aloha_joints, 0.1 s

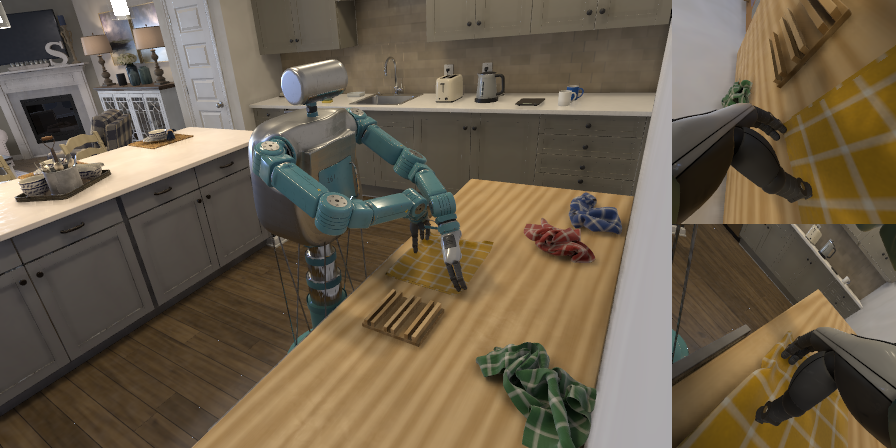R joints 74 17 -91 87 90 -49 -35, 413 49 900, 0 0 -100, -13 99 0, 80, tips 15 -1 125, 22 94 125, 4 94 125. L joints 69 -7 -75 43 53 -48 -21, 600 -76 886, 25 21 -94, -41 91 9, 81, tips 15 1 124, 23 -96 125, 5 -94 125. Torso joints 355. Base. Camera 985 -1140 1616, -56 71 -43, 81 57 -11
[1.210, -0.126, -1.310, 0.756, 0.918, -0.831, -0.363, 0.84, 0.015, 0.001, 0.124, 0.023, -0.096, 0.125, 0.005, -0.094, 0.125, 1.289, 0.303, -1.594, 1.518, 1.573, -0.862, -0.611, 0.83, 0.015, -0.001, 0.125, 0.022, 0.094, 0.125, 0.004, 0.094, 0.125, 0.355, 0.000, 0.000, 0.000]

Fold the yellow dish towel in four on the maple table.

[1.249, -0.082, -1.372, 0.811, 1.017, -0.835, -0.369, 0.84, 0.015, 0.001, 0.124, 0.022, -0.094, 0.125, 0.005, -0.094, 0.125, 1.288, 0.303, -1.594, 1.516, 1.574, -0.862, -0.613, 0.83, 0.015, -0.001, 0.125, 0.021, 0.094, 0.125, 0.004, 0.094, 0.125, 0.356, 0.000, 0.000, 0.000]
